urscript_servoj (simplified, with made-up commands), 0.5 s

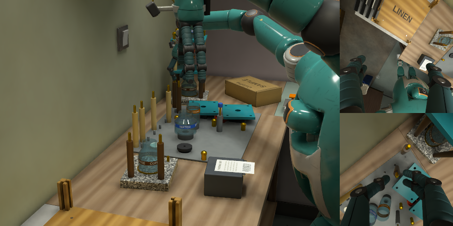R joints 81 106 -90 51 -66 74 -66, 340 -784 173, 8 -14 -99, -88 -48 -1, 27, tips 0 -23 145, 12 22 146, -12 21 147. L joints 138 56 -85 62 -60 115 -48, 492 187 468, 0 0 -100, 0 -100 0, 126, tips 0 75 145, 12 -74 147, -12 -74 147. Torso joints 462. Base. Camera 671 1088 703, -14 -93 -34, -99 16 -1
right: servoj([1.4145, 1.8450, -1.5660, 0.8915, -1.1551, 1.2994, -1.1579])
right: rq_move(200)
right: set_thumb([0.000, -0.023, 0.145])
right: set_index([0.012, 0.022, 0.146])
right: set_middle([-0.012, 0.021, 0.147])
left: servoj([2.4045, 0.9694, -1.4910, 1.0895, -1.0538, 2.0083, -0.8463])
left: rq_move(0)
left: set_thumb([0.000, 0.075, 0.145])
left: set_index([0.012, -0.074, 0.147])
left: set_middle([-0.012, -0.074, 0.147])
set_torso([0.462])
set_base([0.000, 0.000, 0.0000])

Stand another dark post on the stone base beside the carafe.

right: servoj([1.3044, 1.8116, -1.6074, 0.9188, -1.0647, 1.1635, -1.1575])
right: set_index([0.012, 0.021, 0.146])
